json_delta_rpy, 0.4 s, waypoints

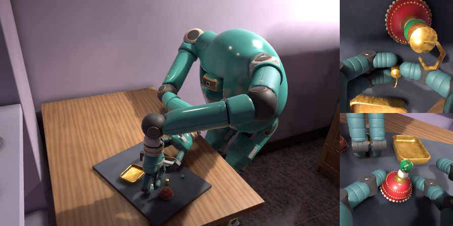R 541 249 36, 91 24 -33, 32 -92 22, 45, tips 0 -21 145, 12 57 147, -12 25 147. L 602 328 11, 1 0 -100, 77 64 1, 4, tips 0 12 130, 12 -7 130, -12 -10 131. Base. Camera 902 924 663, -44 -75 -49, -87 49 4

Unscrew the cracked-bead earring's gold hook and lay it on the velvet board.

{"right": {"position": {"x": 0.1, "y": -0.1, "z": -0.3}, "grip": 0.24, "thumb": {"thumb_x": 0.0, "thumb_y": 2.9, "thumb_z": -0.8}, "index": {"index_x": 0.0, "index_y": 0.4, "index_z": -0.1}, "middle": {"middle_x": 0.0, "middle_y": -6.4, "middle_z": -1.4}}, "left": {"position": {"x": 0.0, "y": -0.1, "z": -0.3}, "grip": 0.13, "thumb": {"thumb_x": 0.0, "thumb_y": 6.3, "thumb_z": 0.1}, "index": {"index_x": 0.0, "index_y": -8.9, "index_z": 1.0}, "middle": {"middle_x": 0.0, "middle_y": -7.1, "middle_z": 0.0}}}
